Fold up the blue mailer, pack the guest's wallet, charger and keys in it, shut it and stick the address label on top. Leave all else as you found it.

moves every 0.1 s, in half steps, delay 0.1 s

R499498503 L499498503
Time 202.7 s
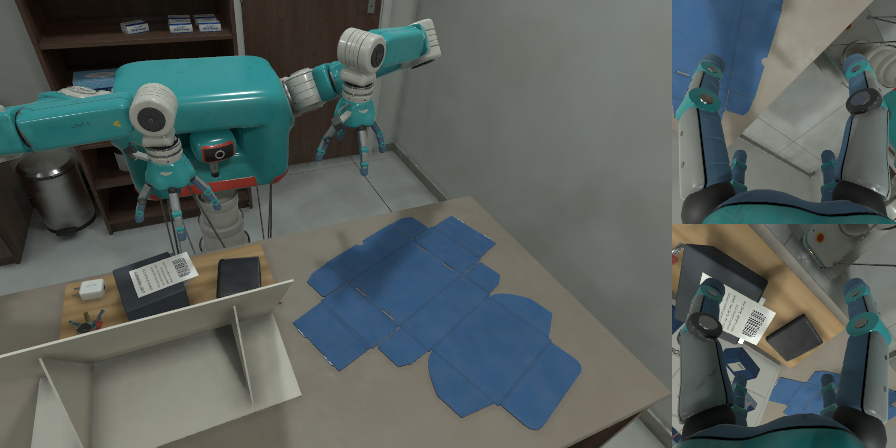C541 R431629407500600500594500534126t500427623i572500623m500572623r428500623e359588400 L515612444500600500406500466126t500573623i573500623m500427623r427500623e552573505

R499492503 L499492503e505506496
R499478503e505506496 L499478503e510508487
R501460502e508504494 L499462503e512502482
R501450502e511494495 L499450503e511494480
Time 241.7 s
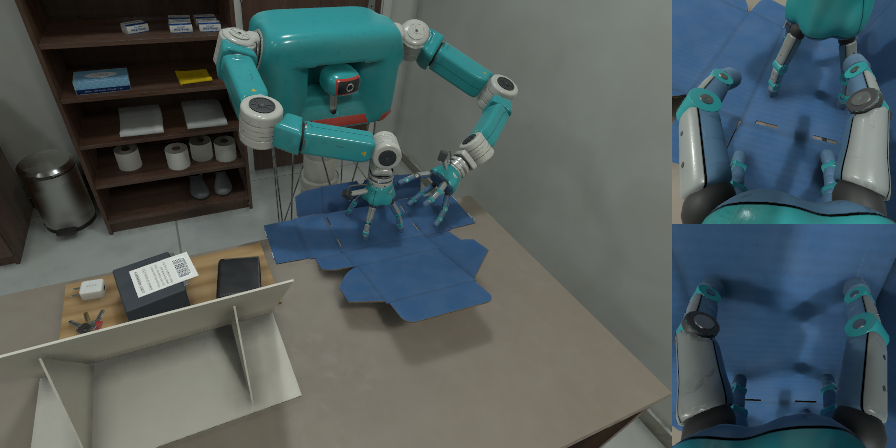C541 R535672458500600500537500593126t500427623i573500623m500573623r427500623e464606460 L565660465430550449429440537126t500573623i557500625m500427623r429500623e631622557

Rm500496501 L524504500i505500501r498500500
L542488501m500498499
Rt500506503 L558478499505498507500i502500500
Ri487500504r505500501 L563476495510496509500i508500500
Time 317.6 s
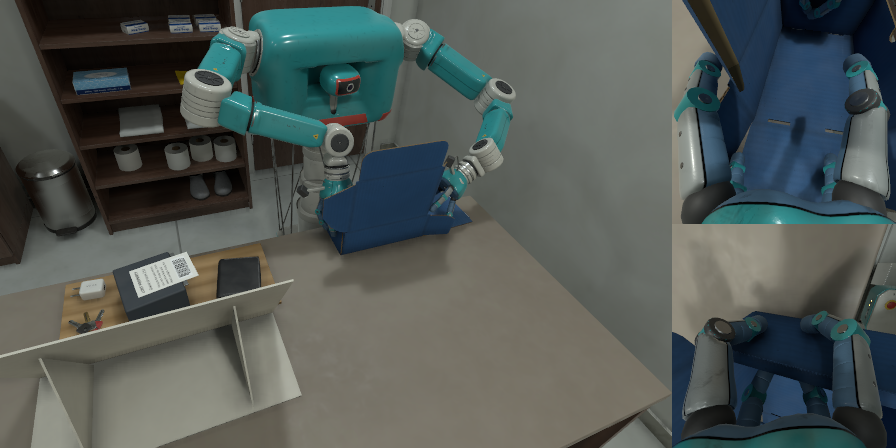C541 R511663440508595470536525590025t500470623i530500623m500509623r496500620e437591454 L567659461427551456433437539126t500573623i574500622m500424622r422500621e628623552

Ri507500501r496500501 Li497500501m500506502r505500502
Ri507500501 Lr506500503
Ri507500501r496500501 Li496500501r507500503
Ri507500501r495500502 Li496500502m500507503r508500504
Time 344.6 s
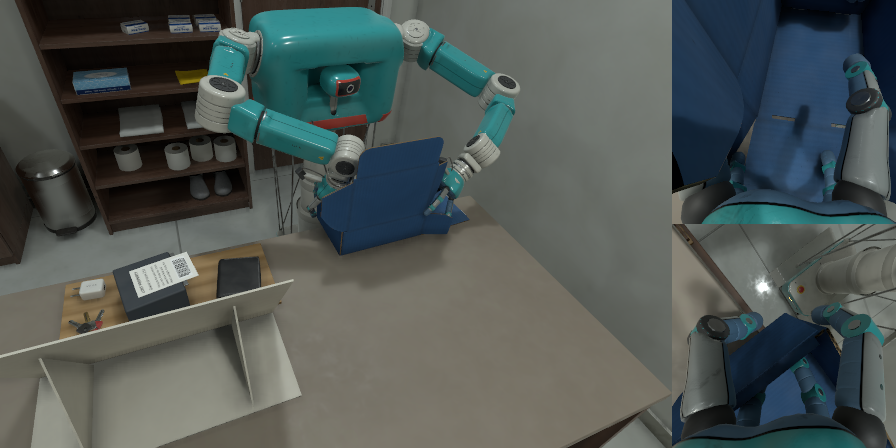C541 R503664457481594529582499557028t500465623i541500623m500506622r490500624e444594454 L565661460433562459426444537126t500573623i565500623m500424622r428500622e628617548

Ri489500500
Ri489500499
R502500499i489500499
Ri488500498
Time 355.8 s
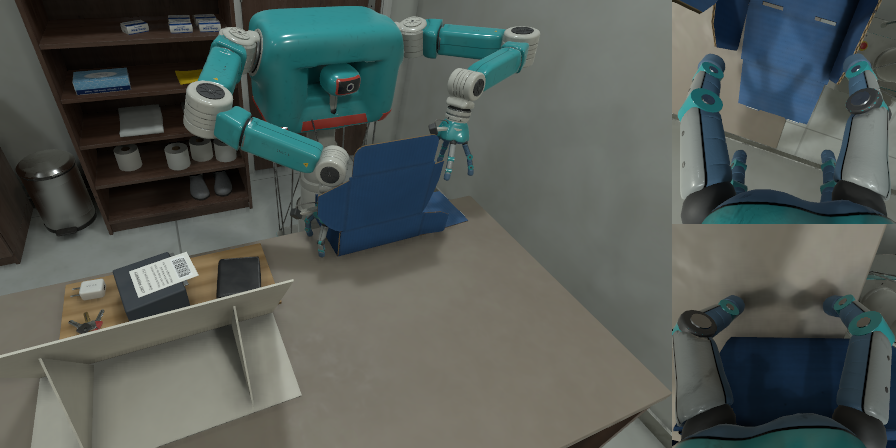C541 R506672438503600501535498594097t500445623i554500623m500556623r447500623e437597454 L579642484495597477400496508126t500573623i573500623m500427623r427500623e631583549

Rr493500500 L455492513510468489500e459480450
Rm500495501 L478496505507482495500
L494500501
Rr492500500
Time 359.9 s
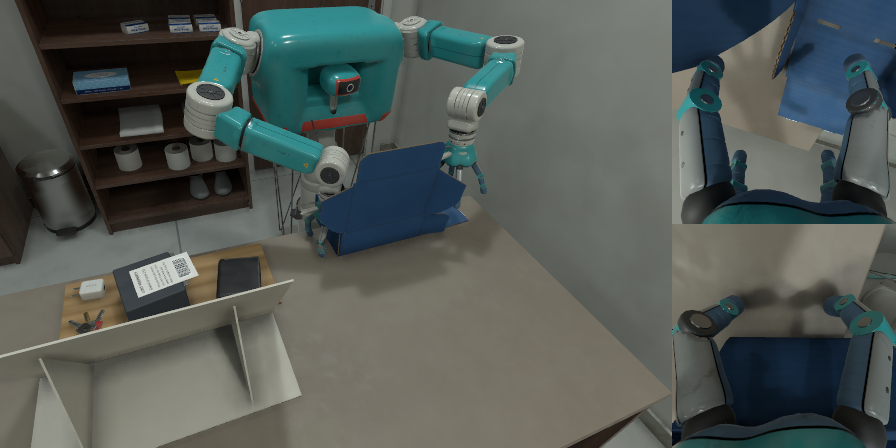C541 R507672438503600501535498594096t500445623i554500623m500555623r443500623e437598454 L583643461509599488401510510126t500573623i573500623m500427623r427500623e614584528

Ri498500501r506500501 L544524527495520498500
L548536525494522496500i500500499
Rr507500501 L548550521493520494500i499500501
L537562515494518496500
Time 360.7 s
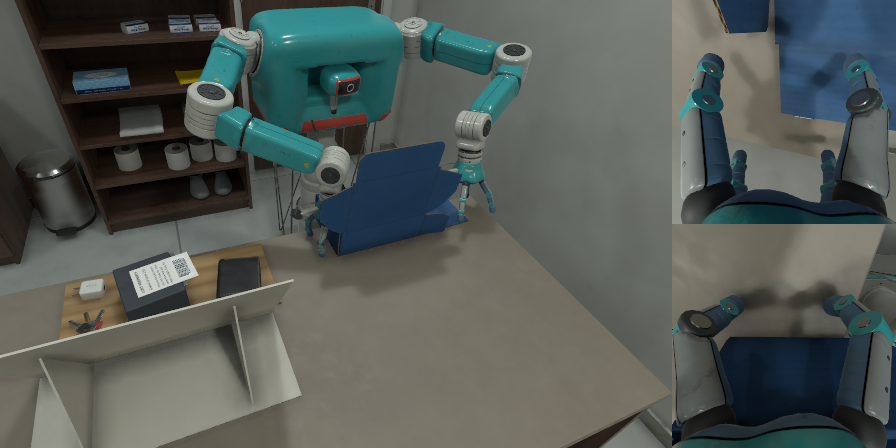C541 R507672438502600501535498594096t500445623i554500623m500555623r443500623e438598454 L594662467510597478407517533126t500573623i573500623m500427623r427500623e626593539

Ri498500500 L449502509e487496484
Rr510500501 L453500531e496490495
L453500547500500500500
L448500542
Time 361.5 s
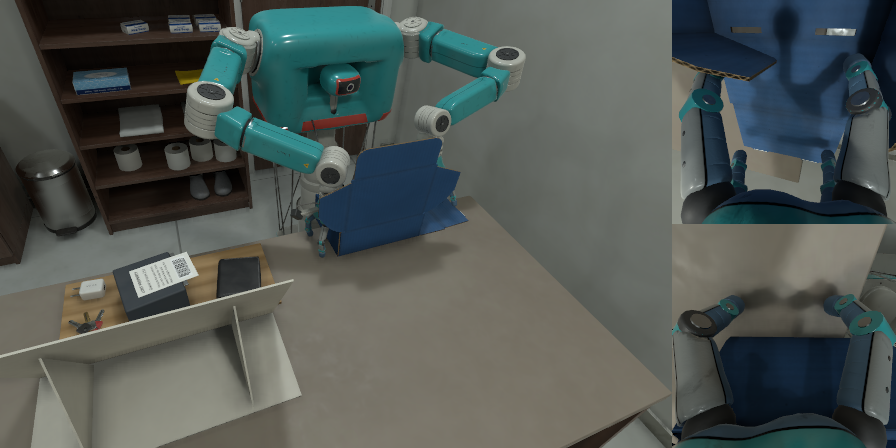C541 R507672438503600502535498594096t500445623i555500623m500555623r444500623e438598454 L570663474510597477407518533126t500573623i571500624m500427623r427500623e619593532

Rr512500501 L437498455
L450498460i504500498
Ri498500501 L471498473i505500498
Rr512500501 L497500493i505500498
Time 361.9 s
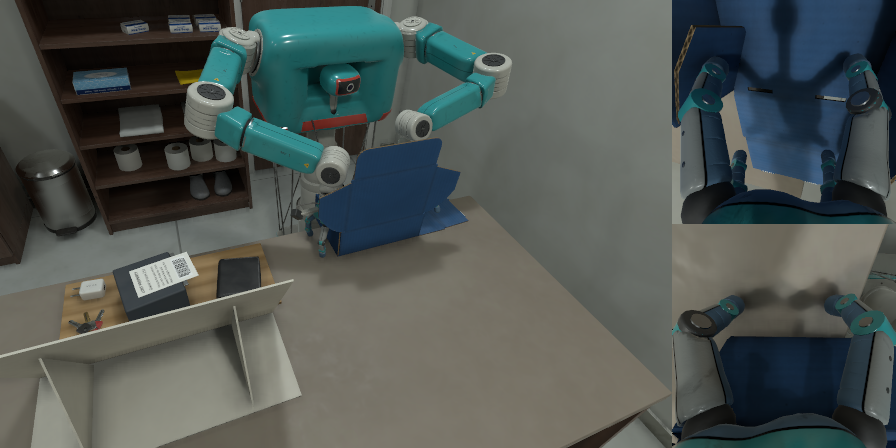C541 R507672438503600501535498594096t500445623i555500623m500555623r444500623e438598454 L558663466510597478407518533126t500573623i570500624m500427623r427500623e608595523

L523498514i505500498
Rr513500501 L548498530
L564496542500498500500
Ri497500501 L565496544501492502500
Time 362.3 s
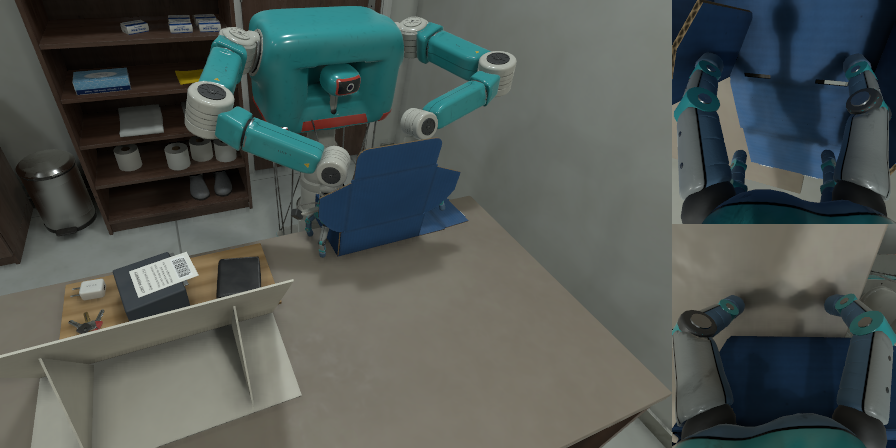C541 R507672438503600501535498594096t500445623i555500623m500555623r444500623e438598454 L564663470510597477407518533126t500573623i574500622m500427623r427500623e611594525

Rm500491503r513500502 L554496540504480505500i499500500
L543498534508470508500i498500501
L538498532510466509500
Ri497500500r513500501 L537498530510466509500
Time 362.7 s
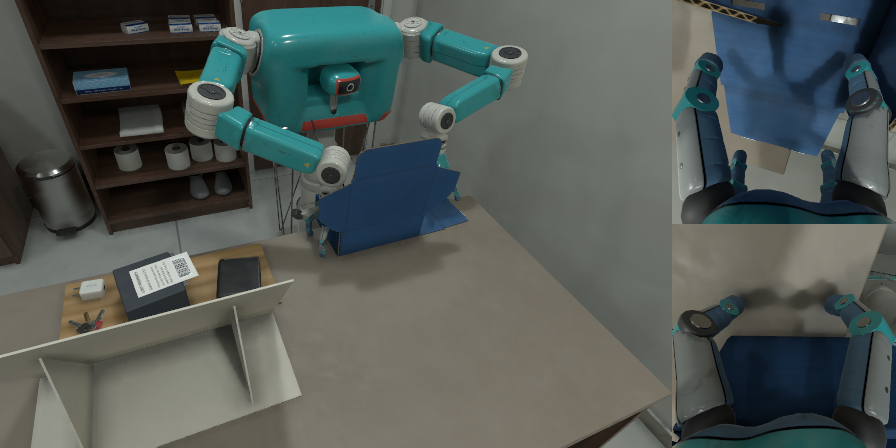C541 R507672438503600501535498594096t500445623i555500623m500555623r445500623e438598454 L575662479510598482402513518126t500573623i574500622m500427623r427500623e621593535

L537498530508464508500
Rm500492501 L534498529508464508500
Ri497500500r513500501 L535498531510464509500
L535498531510464509500
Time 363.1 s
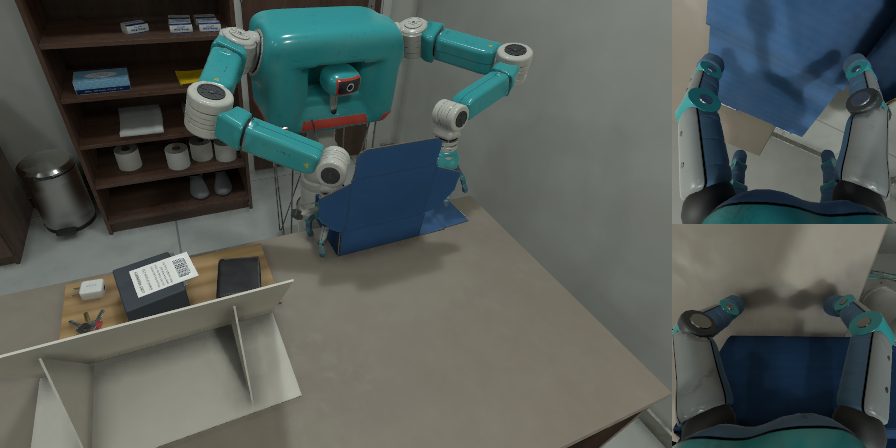C541 R507672438503600502535497594096t500445623i554500623m500555623r445500623e438598454 L583662486507599490400506492126t500573623i573500623m500427623r427500623e627593541

L535498531508464509500
L533498531508464508500
L531498537508468508500
Rr514500501 L518498547507476506500e522490541
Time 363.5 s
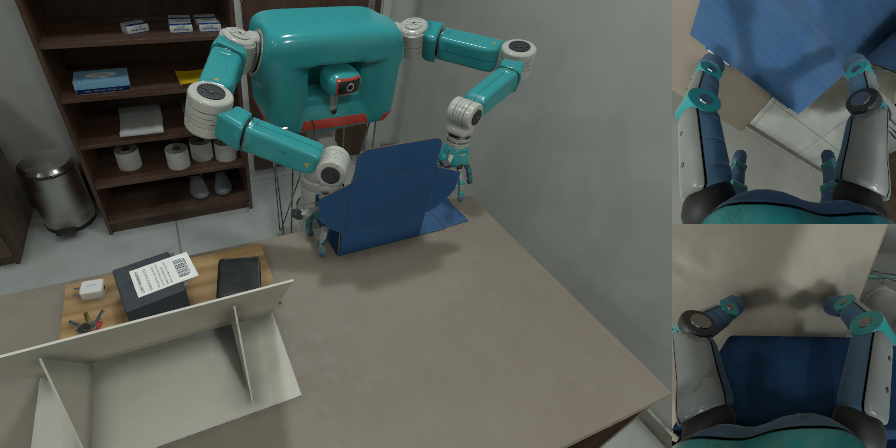C541 R507672438503600501535498594096t500445623i554500623m500555623r445500623e438598454 L590662493502600497406501466126t500573623i573500623m500427623r427500623e632593549

L498500562503488503500e519490540
L473502564e511494526
Ri498500501 L453502548e502502504
L443500520e490504476
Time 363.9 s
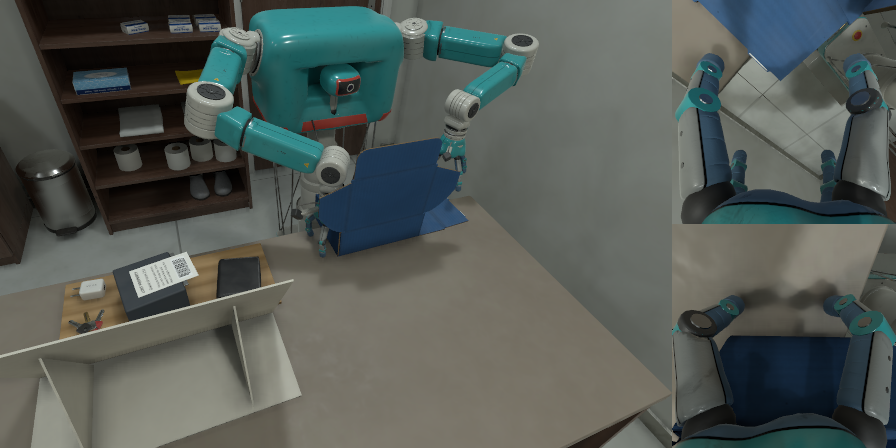C541 R507672438503600501535498594096t500445623i554500623m500555623r445500623e438598454 L588662506500600499409500459126t500573623i573500623m500427623r427500623e636591557

Rr514500500 L442500492
L458500464
L483502444
Ri498500500 L500504435
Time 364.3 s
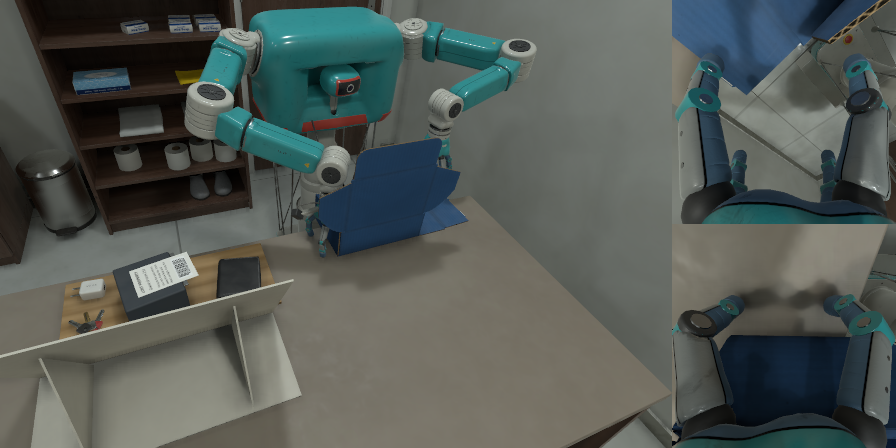C541 R507672438503600501535498594095t500445623i555500623m500554623r447500623e438598454 L577662503500600499409500459126t500573623i573500623m500427623r427500623e632592549

Rr511500501 L510504428
L500504428
Rm500493501 L480504433
Rr510500501 L455504447
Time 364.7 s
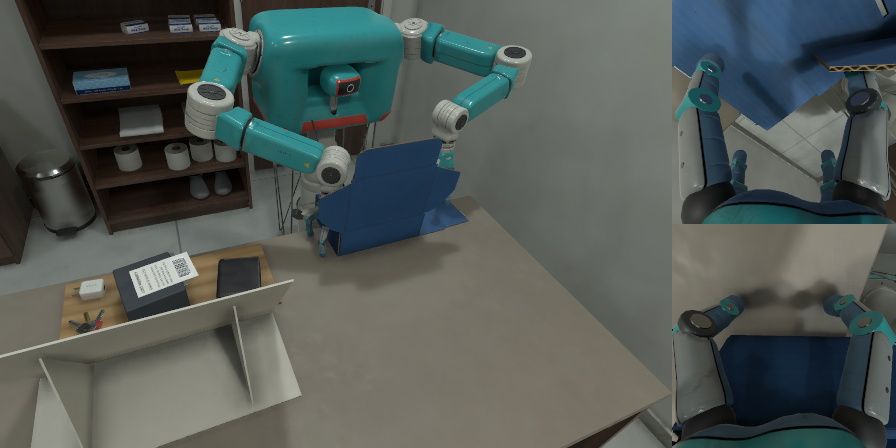C541 R507672438503600501535498594095t500445623i554500623m500554623r447500623e438598454 L577663488500600500409500459126t500572623i573500623m500427623r427500623e627595541

L437502464
L426500480t500502499
Rm500493502r509500502 L423500488t500503499
L434500494
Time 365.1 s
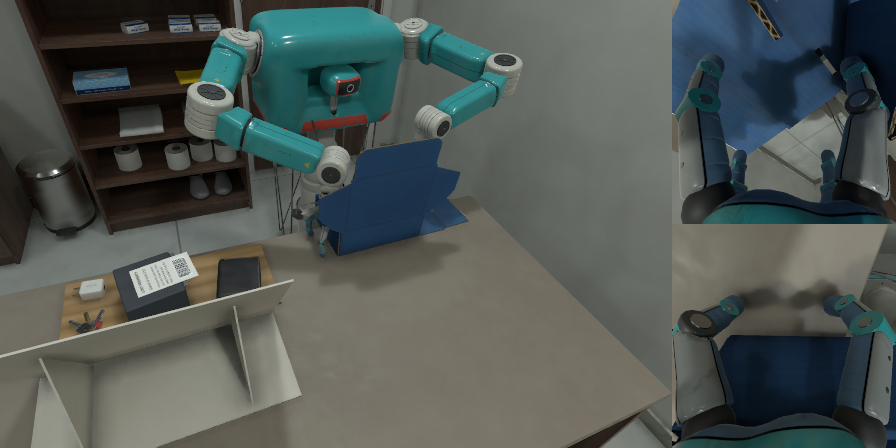C541 R507672438503600501535498594095t500445623i554500623m500554623r447500623e438598454 L564664482500600499409500459126t500570624i573500623m500427623r427500623e617597531

Ri499500501r508500502 L455500496t500504499
L487498499
Rr507500501 L519496503
L555494507
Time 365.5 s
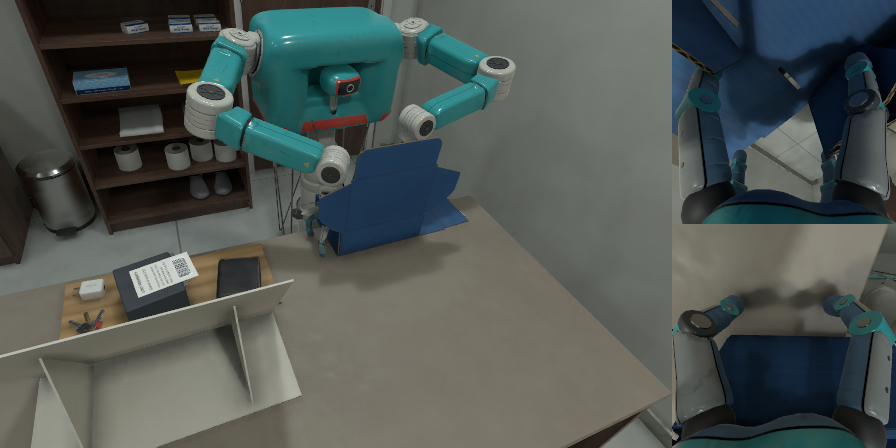C541 R507672438503600501535498594095t500445623i554500623m500554623r447500624e438598454 L557664481500600499409500459126t500575623i573500623m500427623r427500623e612598526

Ri499500500m500494501 L587490510t500499500
Rr506500501 L597490513
L585490511t500498500
Rr505500501 L555492507
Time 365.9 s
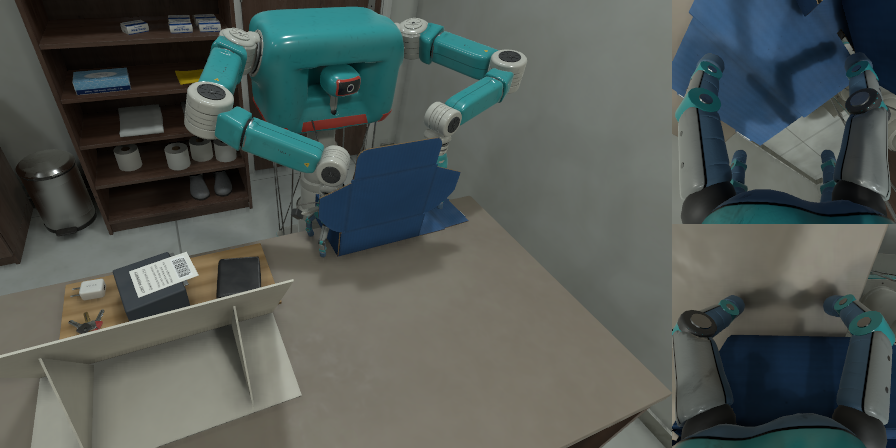C541 R507672438503600501535498594095t500445623i554500623m500554623r447500623e438598454 L574662484500600499409500459126t500574623i573500623m500427623r427500623e621596535

L524496500
hold
Rm500494502r504500501 L501500497
hold
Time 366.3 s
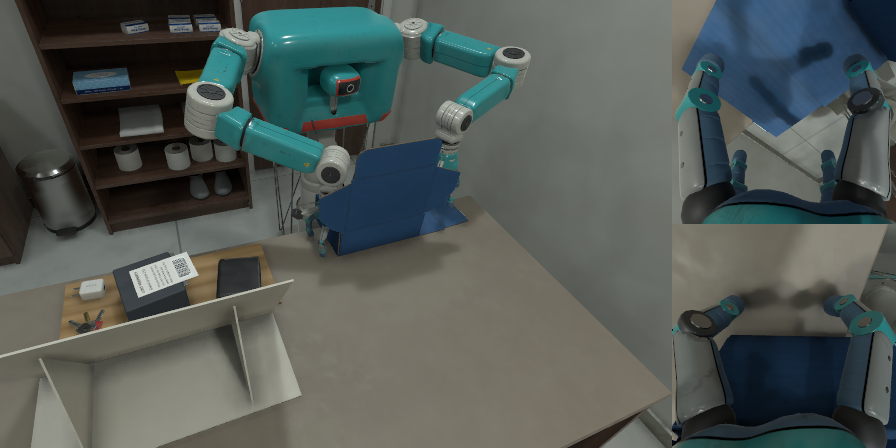C541 R507672438503600501535498594095t500445623i554500623m500554623r447500623e438598454 L579661485500600499409500459126t500573623i573500623m500427623r427500623e625595539

Rr503500501
L502500506498502501500
Rm500495502 L510500522493510505500
Ri500500501r502500501 L518500542487518510500e541492559
L525502563480528515500
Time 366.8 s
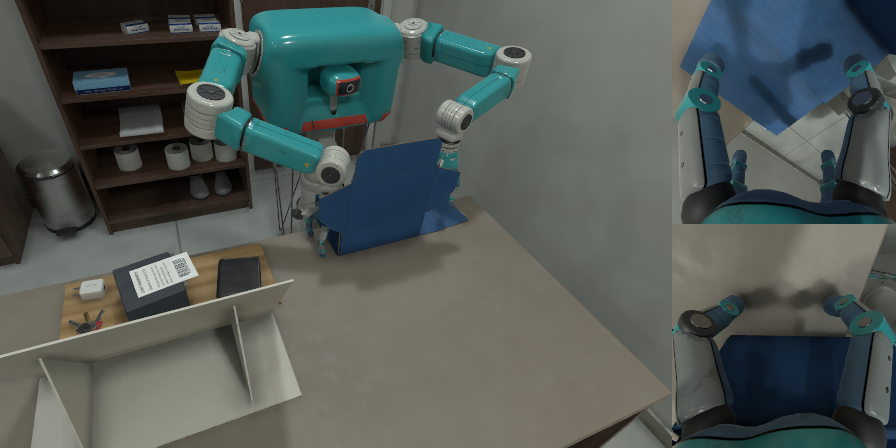C541 R507672438503600501535498594095t500445623i554500623m500554623r447500623e438598454 L580661487499600497407498462126t500573623i573500623m500427623r427500623e627595542

L531504578477536518500
Rm500495501r501500501 L534504583477538518500
L533502582477536518500
Rr500500501 L530504581476536519500
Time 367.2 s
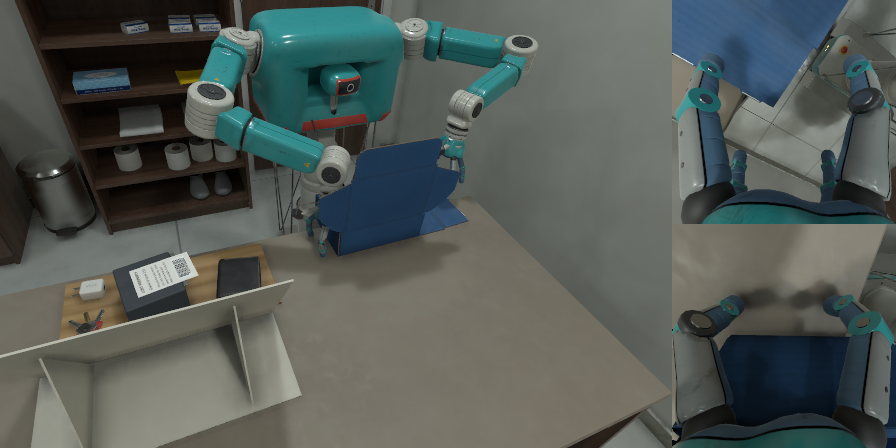C541 R507672438503600501535498594095t500445623i554500624m500554623r447500623e438598454 L586662502485597483402482487126t500573623i573500623m500427623r427500623e639593565

Ri500500499 L529514568476532519500
L527534547478526520500
L521556524481516521500
Ri501500500m500496501r499500500 L517574504481506521500
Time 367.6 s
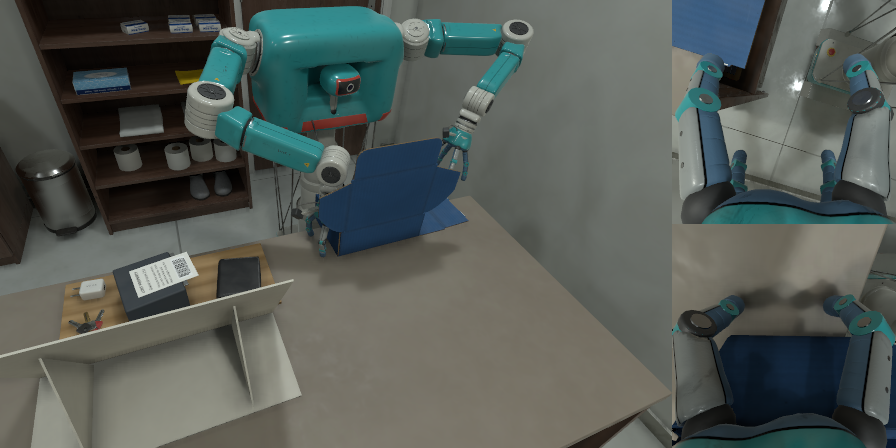C541 R507672438503600501535498594095t500445623i554500623m500554623r447500623e438598454 L591666517466590472406469514126t500573623i573500623m500427623r427500623e642590590

L511580491484500522500
L502572484485500520500
Rm500496502r498500501 L488554477488500514500e498546481
L468528470494500507500
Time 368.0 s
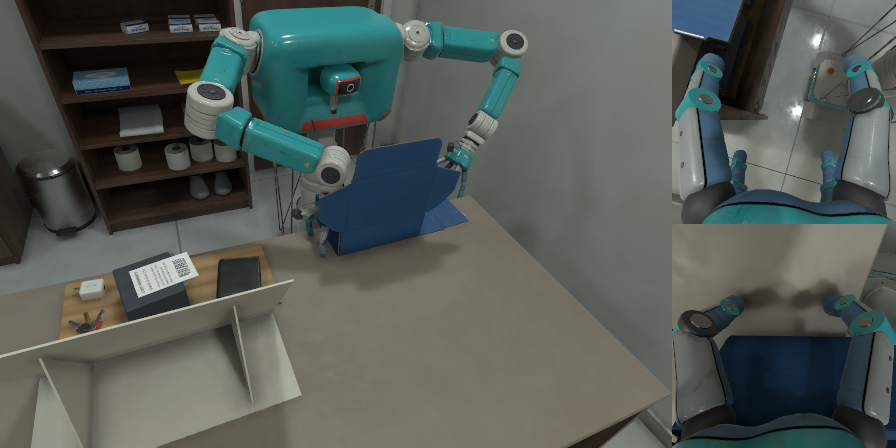C541 R507672438503600501535498594095t500445623i554500623m500554623r447500623e438598454 L593682516452579462412457521126t500573623i573500623m500427623r427500623e642600592

Ri501500501 L458510468
L463502475
Rm500497502r497500501 L477500482
L490500491
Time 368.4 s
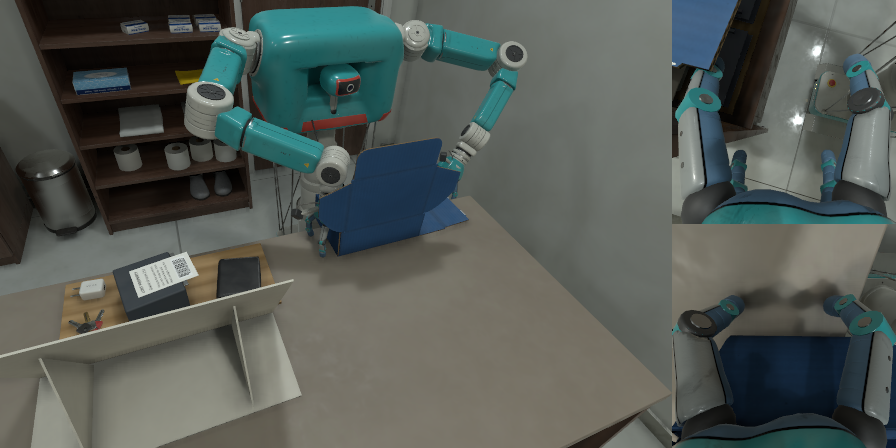C541 R507672438503600501535498594095t500445623i554500623m500554623r447500623e438598454 L586686510450576460414455522126t500573623i573500623m500427623r427500623e642605585

hold
Rr496500501 L499498498
Ri502500500
hold
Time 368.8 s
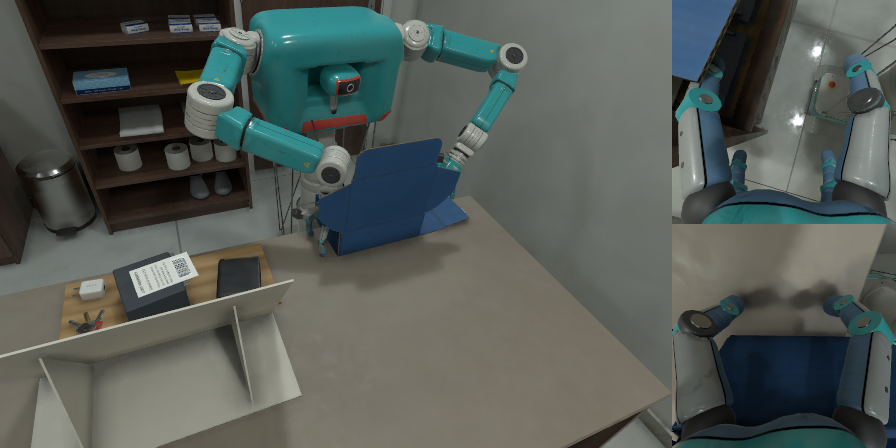C541 R507672438503600501535498594095t500445623i554500623m500554623r447500623e438598454 L585686509450577460414455522126t500573623i573500623m500427623r427500623e642606584

Rr495500500
Rm500498501 L501496497
L499482498
Rr494500500 L499464498501500497500
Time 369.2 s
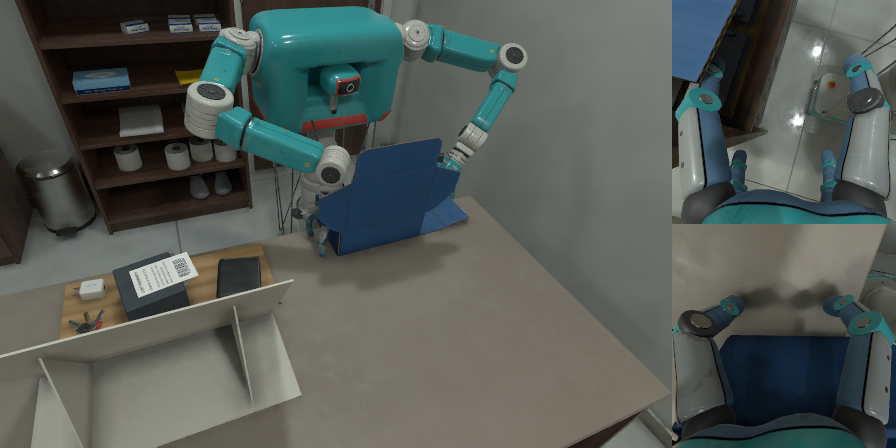C541 R507672438503600501535498594095t500445623i554500623m500554623r447500623e438598454 L585685509450576460414455522126t500573623i573500623m500427623r427500623e642606584

L498444496506500493500
L496432495509498490500
L489426490513496484500
Rm500499501r493500500 L481428486519492479500
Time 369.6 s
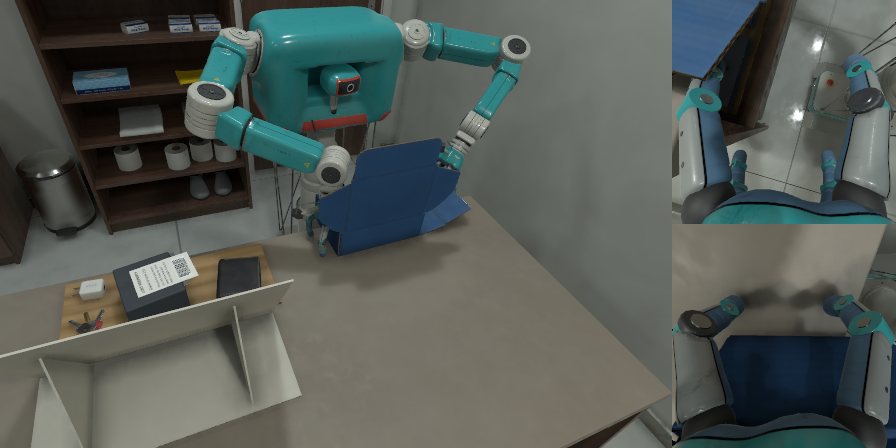C541 R507672438503600501535498594095t500445623i554500623m500554623r447500623e438598454 L584675509453580462412458520126t500573623i572500623m500427623r427500623e642599584

Ri503500500 L474428481522488475500
L467432479524486474500
Rr492500500 L462438477524484474500e480470408
Ri503500499e507512501 L457442475525482476500e470466400
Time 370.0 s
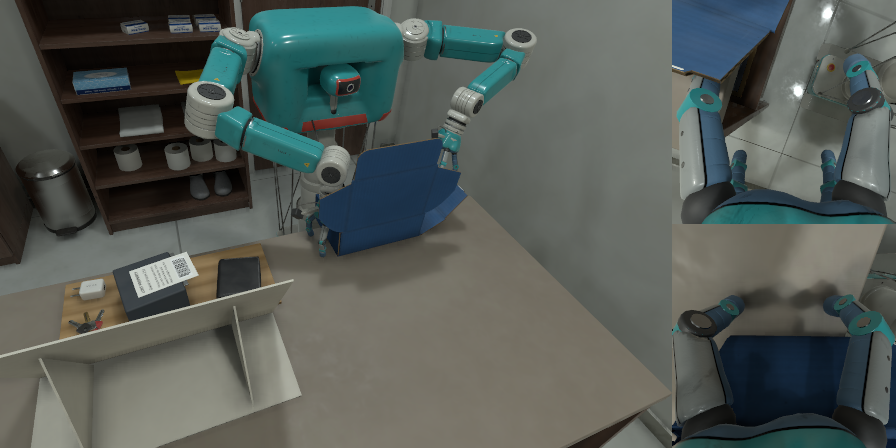C541 R507672438503600501535498594095t500445623i554500623m500554623r447500623e438598454 L579660506471591472404472507126t500573623i572500623m500427623r427500623e641592573

L451446473525482478500
L449452472525484478500
Ri501500500r491500500 L446460471524486479500
Ri498500501 L444466472523488482500
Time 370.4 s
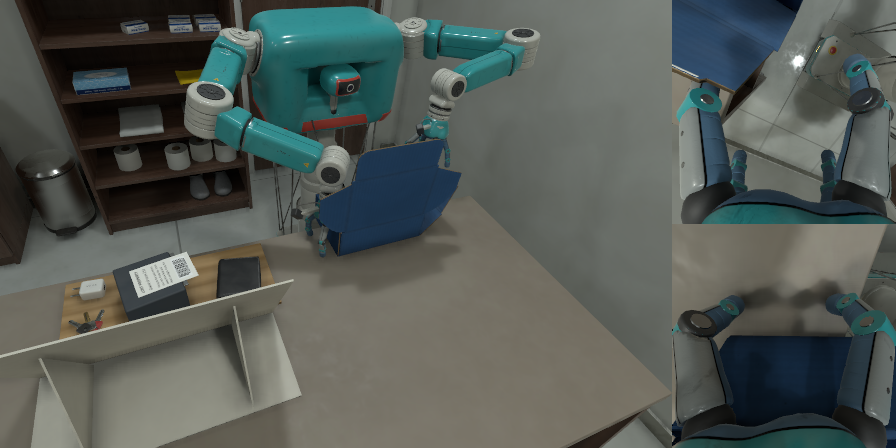C541 R507672438503600501536498593095t500445623i557500623m500554623r447500623e438598454 L570649502490599486401488491126t500573623i572500623m500427623r427500623e633585551

Rm500500502 L445472469517490484500i501500500
L446478467513494486500
Ri497500500m500500501r491500499 L449486463510498487500i501500499
Ri497500500m500500501r492500499 L451494462508500488500
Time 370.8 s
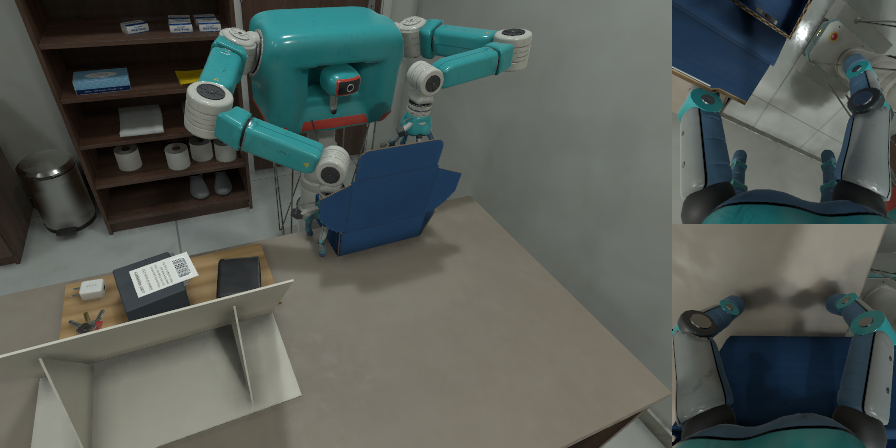C541 R507672438503600501536498593095t500445623i557500623m500554623r445500623e437598454 L558642496503600499402502483126t500572623i573500623m500427623r427500623e618581533

L453502462509502490500i502500499
Ri497500501 L456508458508504492500
Rr496500500 L470518456506512498500
Ri496500501 L484526453503522503500
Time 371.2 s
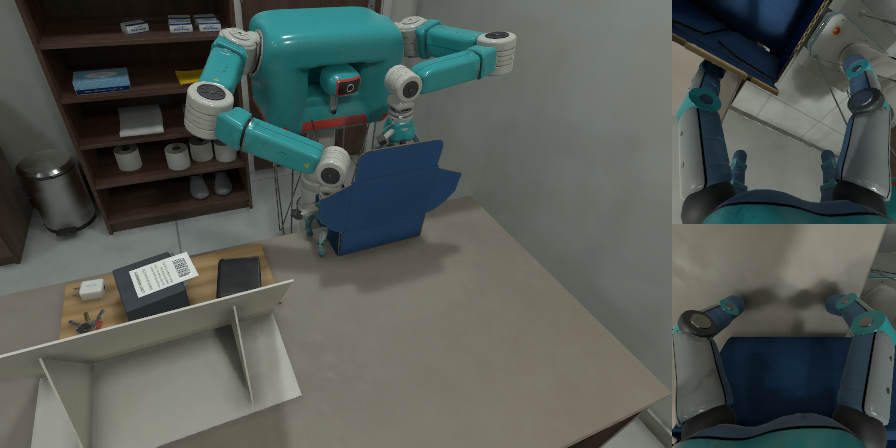C541 R507672438503600501536498593096t500446623i556500623m500555623r441500623e438598454 L548642488511599506402511483126t500572623i571500624m500427623r427500623e604581522

Rr498500500 L503532451503528507500i504500498
Rm500498502 L518532451503532507500i504500498
Rt500504500i491500501m500492501r508500501 L530526452502536506500i503500499
Rt500509500i485500500m500486500r515500501 L534516453500536504500
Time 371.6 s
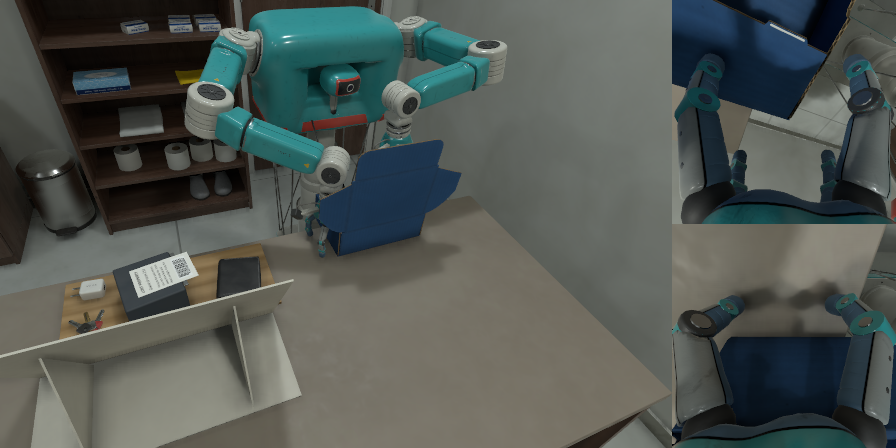C541 R507672438503600501536498593096t500445623i556500623m500555623r441500623e438598454 L548648478508599506400508502126t500572623i573500623m500427623r427500623e600586519

Rt500512500i481500500m500481500r520500501 L537512454497536503500
Rt500509500i483500500m500483500r519500501 L537514456497536503500
Rt500501500i493500501m500488501r514500501 L529526466499528503500i499500501
Rt500496500i501500501m500493501r510500501 L517540479499516503500t500499501
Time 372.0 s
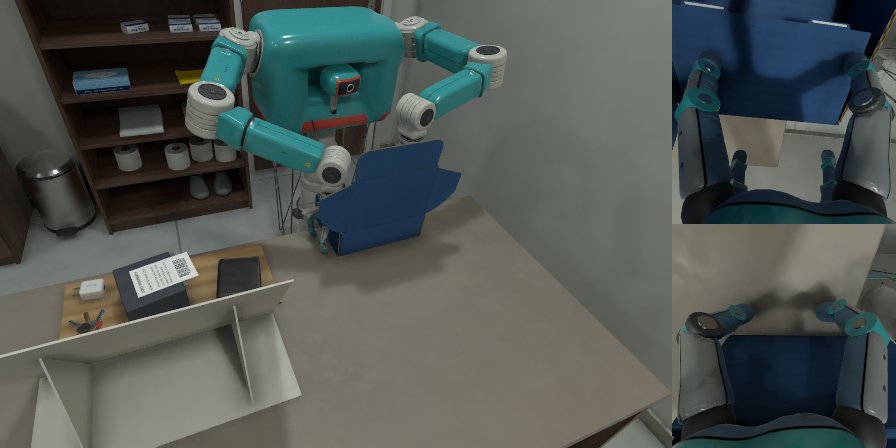C541 R507672439503600501536498593082t500456623i545500623m500552622r445500623e438598454 L555651469507600503404506529126t500573622i575500622m500427623r427500623e601589519

Rt500489500i513500500m500504501r500500501 L509548492498506505500i498500501
Ri515500500 L508548499498502505500
Ri517500499m500505501 L504540498498500505500t500498501i497500501
Ri515500499m500505501 L497530497498500505500
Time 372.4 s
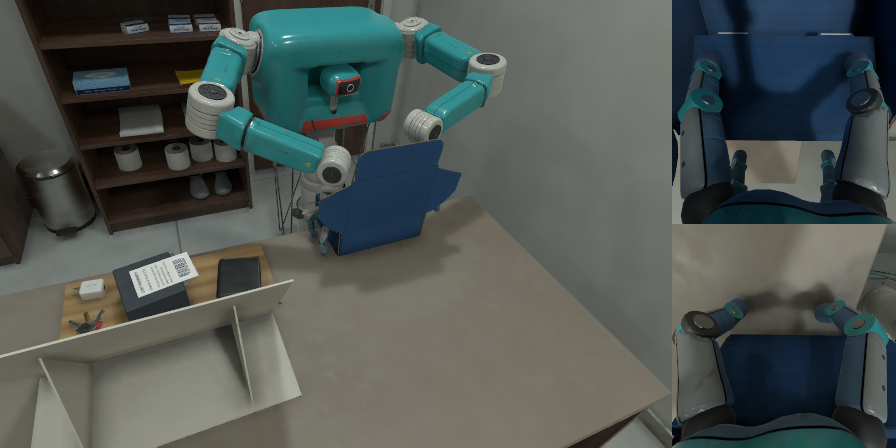C541 R507672438503600501535499594091t500447624i547500623m500552622r446500623e438598454 L558660466503600501407503536126t500574623i575500623m500427623r427500623e603594520

Ri512500499m500506502 L495516498t500498501
L497508499t500498501i497500501
Ri497500501m500507502 L499502498500498500500
Ri493500501m500507501
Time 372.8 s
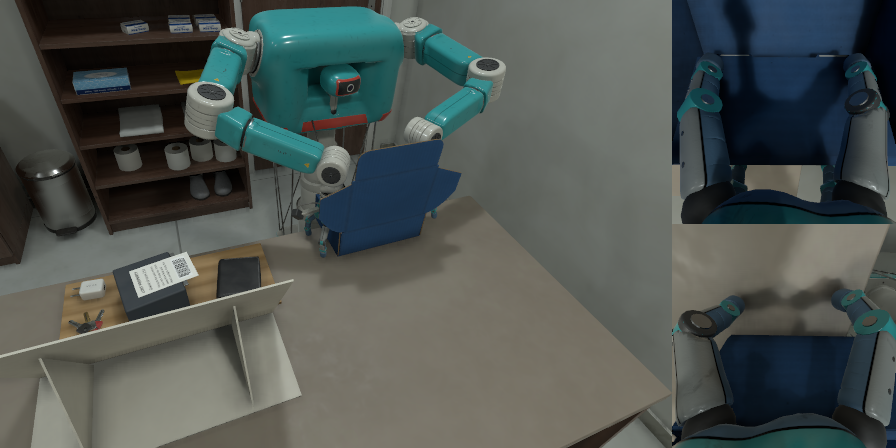C541 R507672438503600501535498594093t500446623i562500622m500553623r445500623e438598454 L558664466500600499407501536126t500573623i573500623m500427623r427500623e603597520

Ri493500501 L502500499500500500500
Ri494500501m500507501 Lt500499500i499500500m500504500r503500500
Rm500508501 L501502497m500505500r505500500
Ri494500501 L501504497t500500499m500504500
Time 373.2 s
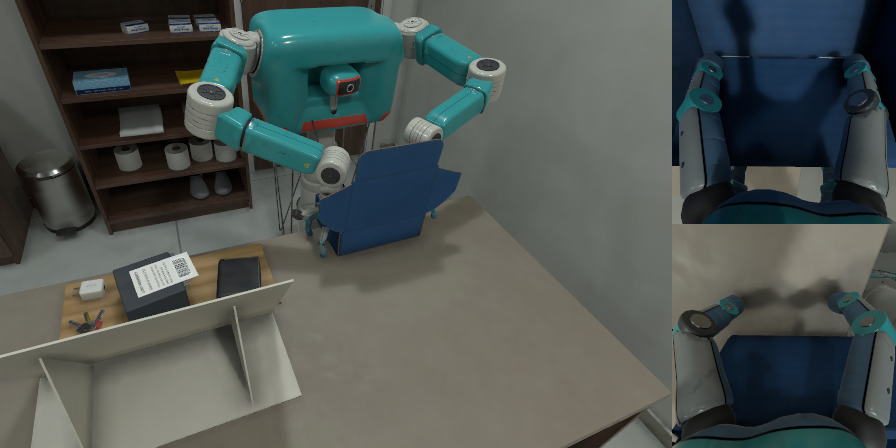C541 R507672438503600501535498593094t500445623i558500623m500553623r445500623e438598454 L558665466500600499407500536126t500573623i573500623m500428623r428500624e604597520

Ri494500500m500509500 L503506497m500504500r504500500
Ri494500500 L502508495m500504499r504500499
L502508495t500500501i500500501m500504500r504500500
Rm500509500 L502508495m500504500r504500500
